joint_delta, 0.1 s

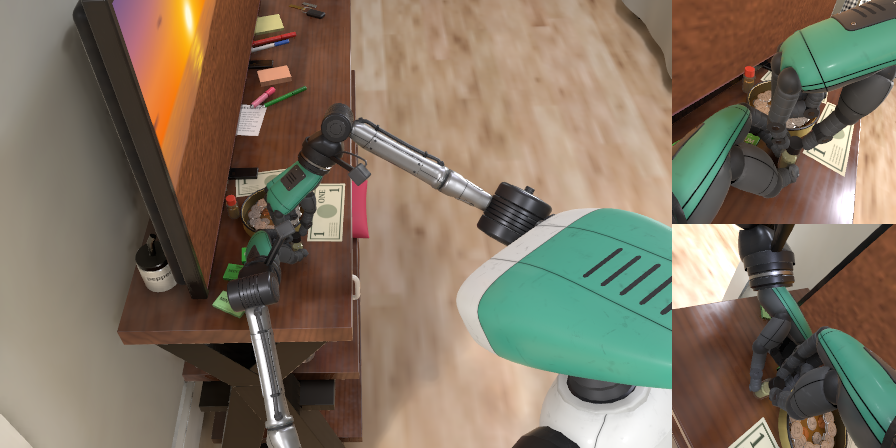R joints 107 6 -41 50 74 -88 -40, 714 8 61, 1 1 -100, 25 97 1, 5, tips 15 33 124, 16 60 126, 6 45 63, -10 43 56, -22 42 51. L joints 74 19 -28 90 54 -66 48, 714 11 23, -2 -75 -66, -100 4 0, 15, tips 15 -32 124, 23 -62 125, 5 -62 125, -10 -43 56, -22 -41 51. Torso joints 37. Camera 83 458 916, 51 -44 -74, -70 -72 -5

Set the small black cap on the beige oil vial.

R495501499505499503501495t501513496i502487496m500500500r500500500l500500500 L500500500500500500500485t503472489i498515494m500512495r500499500l501501501
